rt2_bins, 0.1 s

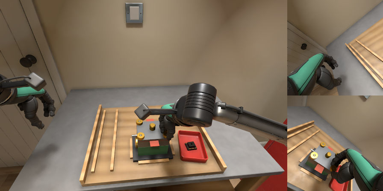R 447 -111 132, 0 0 -100, 100 1 0, 14, tips 11 30 124, 25 58 125, 6 60 125, -10 41 57, -22 41 52. L 482 257 186, 0 0 -100, -100 -1 0, 35, tips 15 -22 125, 24 -72 126, 7 -72 126, -10 -41 66, -21 -39 59. Base. Camera 151 -8 485, 82 -8 -57, -9 -100 1

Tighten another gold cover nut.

0 128 128 128 128 128 128 255 128 129 127 128 127 128 128 127 128 128 129 128 128 128 128 128 128 128 128 128 128 162 128 128 128 128 128 128 128 128 128 128 128 128 128 128 128 128 128 128
